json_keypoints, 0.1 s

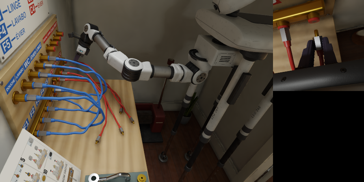R 903 -250 166, 46 0 -89, -2 -100 -1, 18. Camera 737 754 709, -19 -78 -60, -98 15 12
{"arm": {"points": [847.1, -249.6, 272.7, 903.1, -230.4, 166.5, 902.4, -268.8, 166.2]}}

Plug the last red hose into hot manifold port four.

{"arm": {"points": [853.0, -249.9, 271.7, 908.7, -239.8, 165.4, 908.4, -260.1, 165.3]}}
